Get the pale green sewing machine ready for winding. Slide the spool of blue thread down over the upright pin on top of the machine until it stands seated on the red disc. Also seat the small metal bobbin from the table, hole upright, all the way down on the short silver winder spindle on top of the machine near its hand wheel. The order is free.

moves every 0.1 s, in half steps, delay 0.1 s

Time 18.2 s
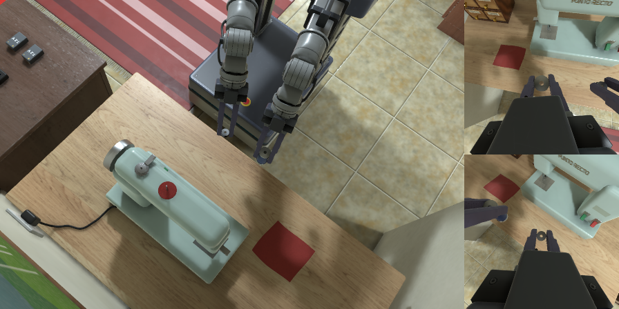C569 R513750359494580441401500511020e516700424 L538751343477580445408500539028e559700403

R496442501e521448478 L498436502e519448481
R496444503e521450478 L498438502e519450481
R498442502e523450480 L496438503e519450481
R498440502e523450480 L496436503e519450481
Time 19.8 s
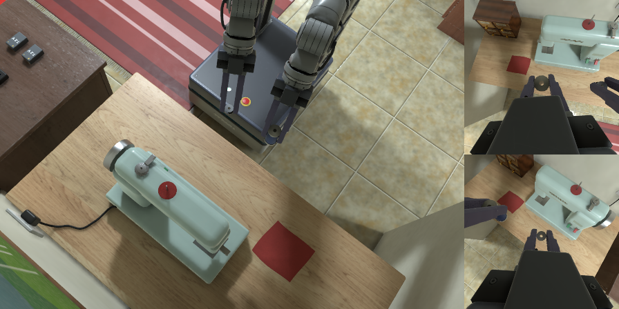C569 R513716359494581442401500511020e516665424 L538717343478581447408500539028e558665403

hold
hold
R484500503500502500500 L481494493500502500500
R468500501500506500500 L461494484500504500500
R447500499500508500500 L435496472500506500500
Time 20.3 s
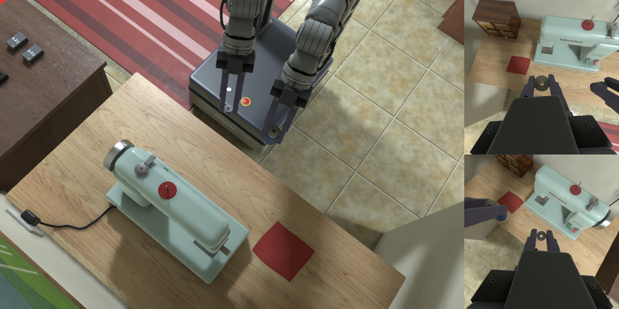C569 R512716359493581442401500511020e516665423 L537717343477581447408500539028e558665403

R433500499500510500500 L417496463500508500500
R421500499500510500500 L403496455500510500500
R415500500500512500500 L395496452500510500500
R413500498500512500500 L393496453500510500500
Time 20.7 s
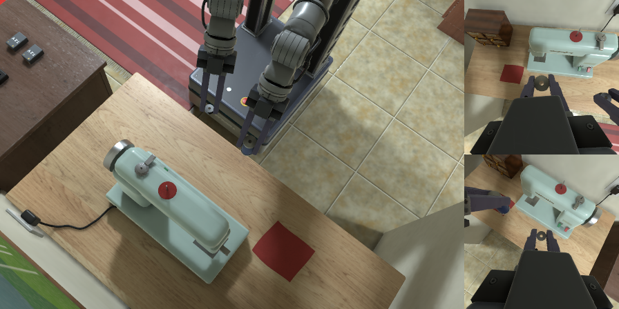C569 R500716359490581443402500517020e508665423 L521717335474582448410500544028e547665394

R411500498500514500500 L391494451500512500500
R411500498500514500500 L391494451500512500500
R411502498500512500500 L391496451500512500500
R411502498500512500500 L397496454500510500500
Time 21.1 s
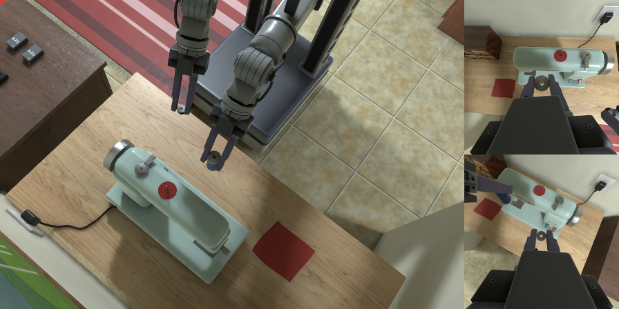C569 R483716358485581444403500526020e497665421 L501717325471582450414500551028e530665382

R413502500500512500500 L404496457500510500500
R413502500500514500500 L419494465500508502500
R413502500500512500500 L432494471500508502500
R419502499500512500500 L450496480
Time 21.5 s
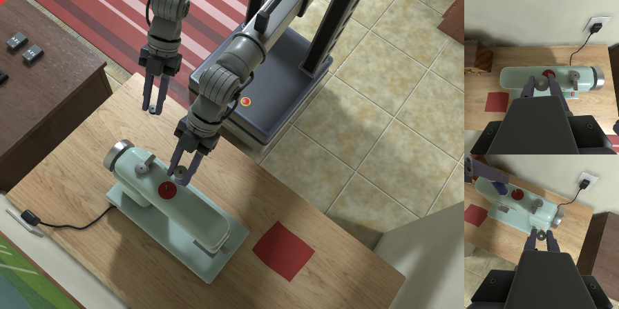C569 R467716357481582446406500534020e485665418 L484717317468582452417500556028e515665371

R431502501500510502500 L463496486500504500500
R445502501500508502500 L479496493
R462502502500506500500 L488496498
R474502502 L494496501
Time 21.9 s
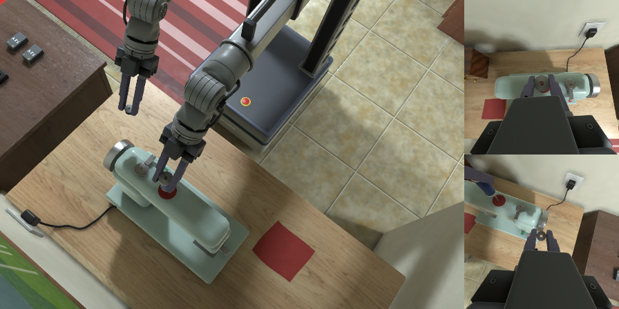C569 R454716357477582447408500539020e476665416 L478717314466582453418499558028e509665367

R484502503 L496496501
hold
L498496502
hold
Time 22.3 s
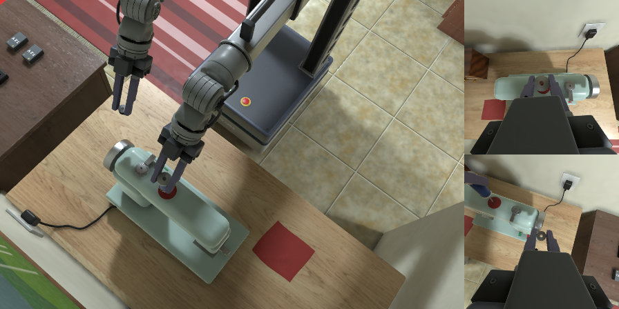C569 R452716356477582447408500540020e473665416 L477717313466582453418499558028e509665366

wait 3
L501496504
hold
hold
L498496502500500498500
hold
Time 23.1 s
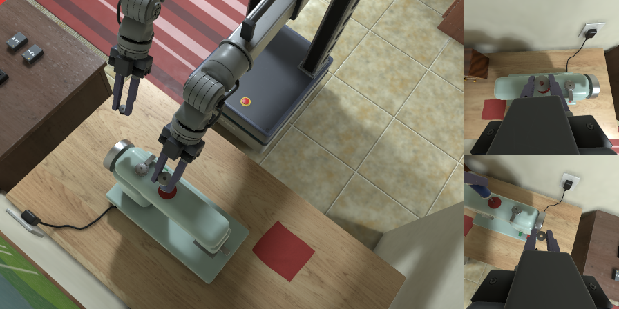C569 R452716356477582447408500540020e473665416 L477717313466581453418499558028e509665367

hold
hold
R499508504 L499502504
R499520504e525518480 L499514504e525518480
R498538502e525534478 L499532504e525534478
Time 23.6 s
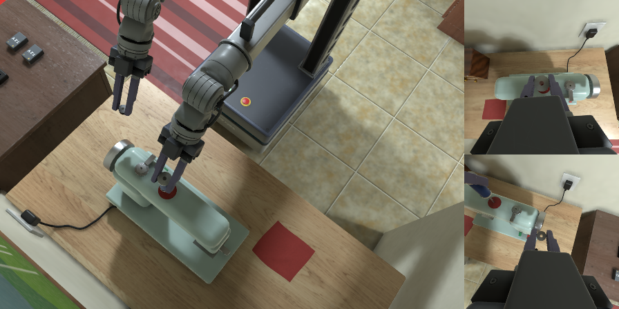C569 R452716356477582447408500540020e473666416 L477717313467582453418500558028e508666367

R498552502e524546476 L498546502e525546478
R498554502e525552478 L498548502e527552479
R498544502e525542480 L500538502e527542479
R498526502e525524480 L500518502e527524481
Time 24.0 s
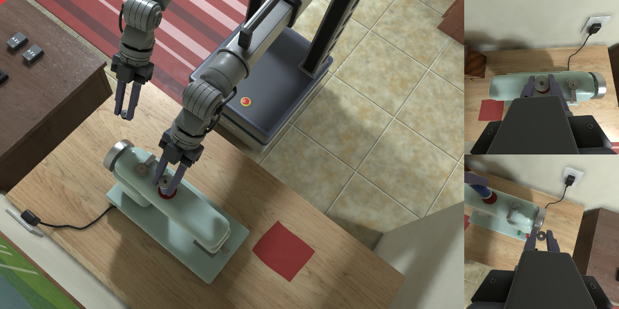C569 R452724357477582447408500540020e473673416 L477725314467582453418500558028e508673367

hold
hold
hold
L498496502500500500519
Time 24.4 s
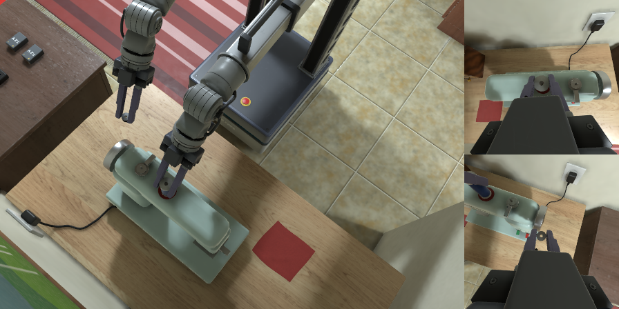C569 R452727357477582447408500540020e473676416 L477727314467582453418500558028e509676367

hold
hold
hold
hold
hold
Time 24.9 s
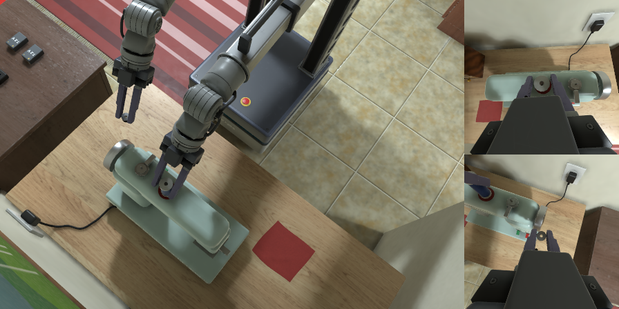C569 R452727357477582447408500540020e473676416 L477727313467582453418500558042e509676367

R501504496 L504496510
R509504478500498500500 L514494524498500500500
R517502455500496500500 L529492540496500503500
R523502433498494500500 L548488555494500503500
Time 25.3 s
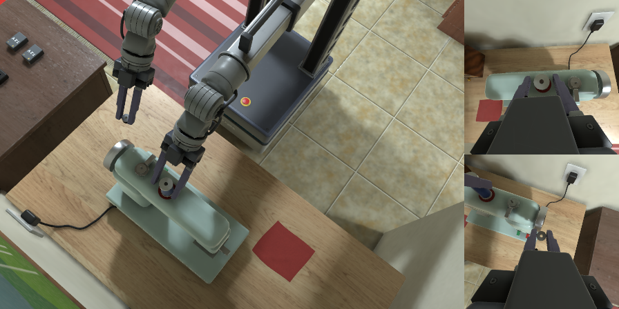C569 R452727355477582447408500540020e473676414 L478727315467581453418500558047e510676368

R527502419498492500500 L563488550495496505500
R532502412500490500500 L574488532495492505500
R529502416500490500500 L573490510494492503500
R525502429 L559492498496492501500
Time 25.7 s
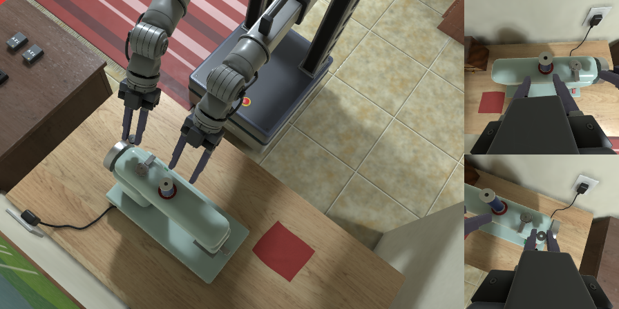C569 R458727341479582446407500536020e476676401 L489726323465579449417500556047e521676379

R518502448498496500500 L542494495498494500500
R513500466498496500500 L524494496
R507500479 L512494498498498500500
R504500489
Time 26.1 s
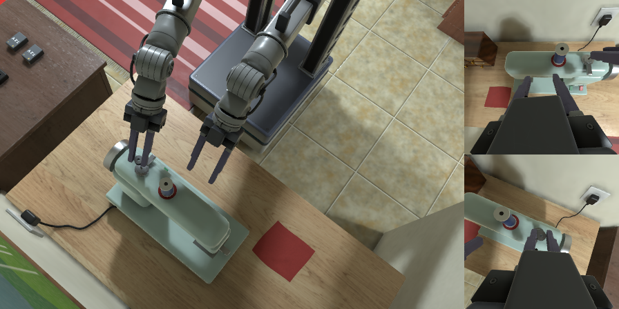C569 R462727329481581445405500532020e478676390 L498725322467578446415500553047e528676380

R501502496
hold
hold
R498500502
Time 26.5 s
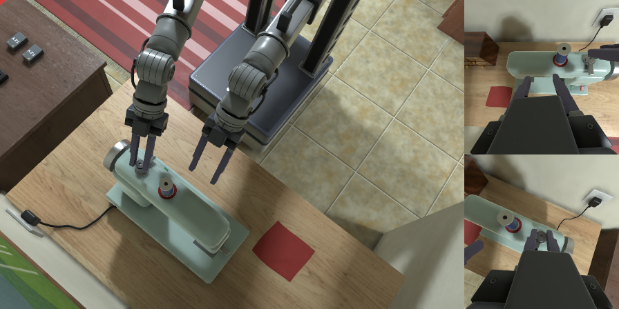C569 R463727327482581445405500531020e478676389 L499725322467577446415500552047e529676380

hold
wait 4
R498500500
hold
hold
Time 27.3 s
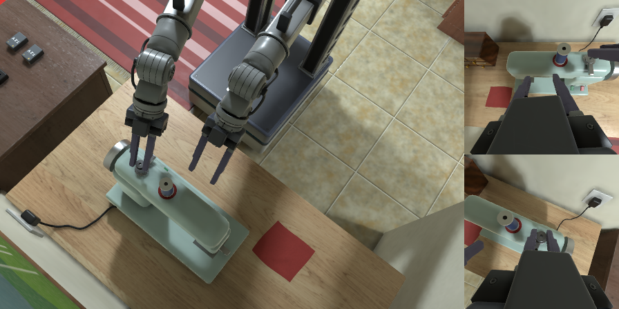C569 R463727327481581445405500532020e478676389 L499725322467577446415500552047e529676381

hold
R498502502
R498508502e522506476 L501502504e523506478
R498516502e523516478 L498512502e523516478
R499522504e523520478 L498518502e523520478
hold
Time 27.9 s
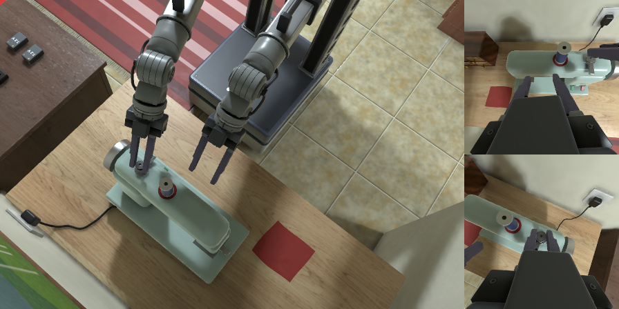C569 R462728327482581445405500532020e478677388 L499726322467577446415500552047e529677381

hold
hold
hold
R498508502e522506476 L498502502e523506480
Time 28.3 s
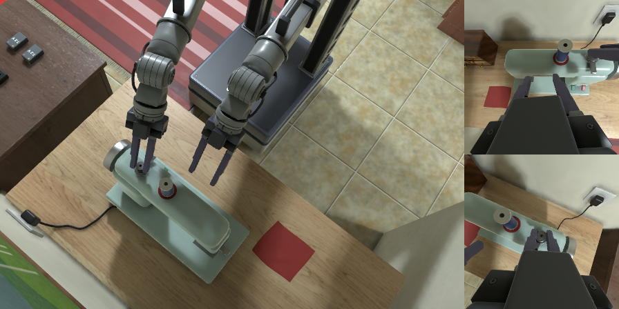C569 R462730327482581445405500532020e478679389 L499728322467577446415500552047e529679380

R498516502e522514476 L498510502e523514480
R500518502e522518476 L498514502e523518480
hold
R500504502
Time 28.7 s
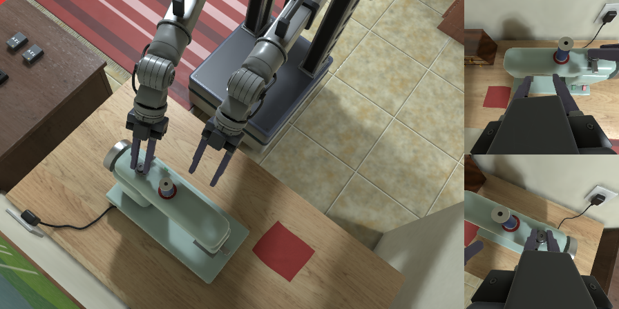C569 R462732327482581445405500532020e478681389 L499730322467577446415500552047e529681380

hold
hold
R498500502500500500516
hold
hold
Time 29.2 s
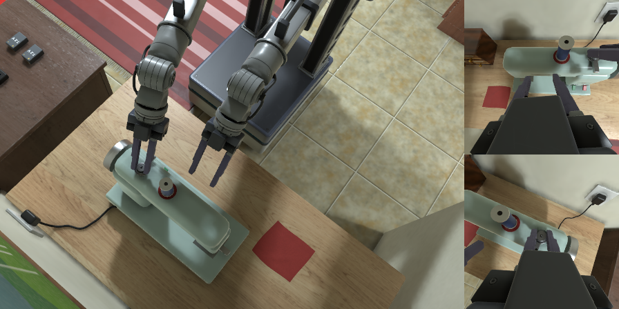C569 R463732327481581445405500532020e478682388 L499730322467577446415500552047e529682380

hold
hold
hold
R499500506
R505496519496500501500
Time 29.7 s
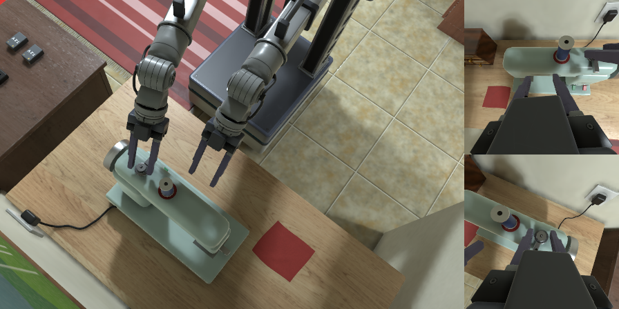C569 R463732327481581445405500532036e478682388 L499730322467577446415500552047e529682380

R510490539492500501500
R519486564490500502500
R523486577490500504500
R525488581490500504500
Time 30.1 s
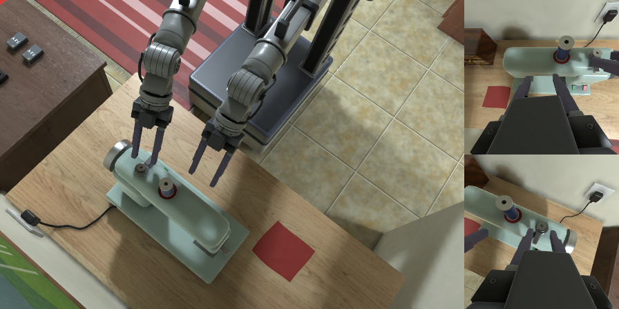C569 R465730335481578441405500532036e481682396 L499730322467577446415500552047e529682380

R524490573492500503500
R518494560
R511496545496500501500
R507498527
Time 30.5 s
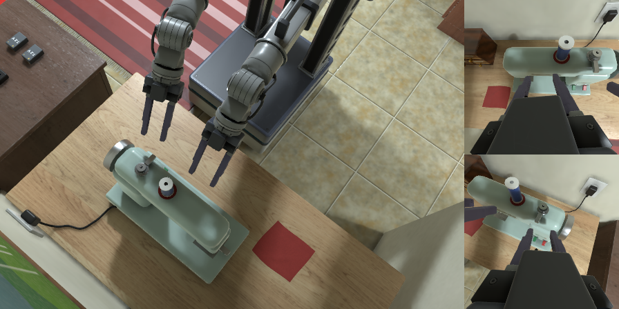C569 R469728348479575438405500532036e486682412 L499730322467577446415500552047e529682380

R503500516
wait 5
R499502504
hold
hold
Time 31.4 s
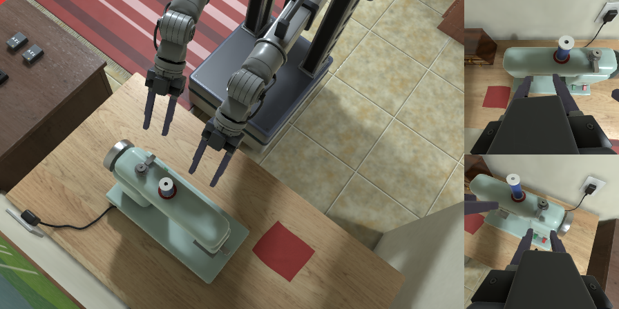C569 R470728350479575437405500532036e487682416 L499730322467577446415500552047e529682380

hold
hold
hold
hold
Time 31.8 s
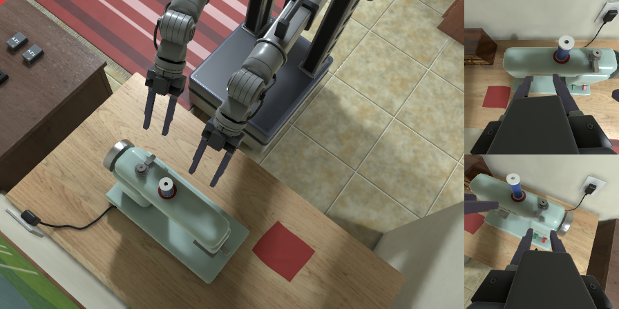C569 R470728350479575437405500532036e487682417 L499730322467577446415500552047e529682380

hold
hold
hold
hold
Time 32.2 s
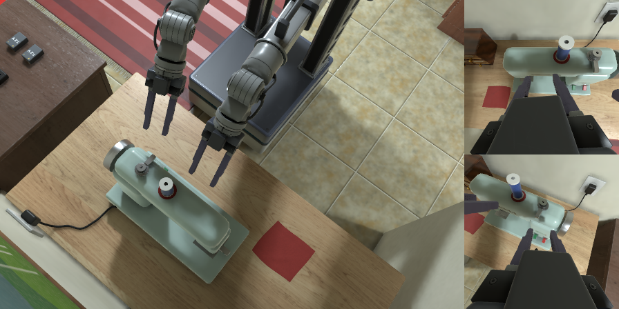C569 R470728350479575437405500532036e487682417 L499730322467577446415500552047e529682380

done
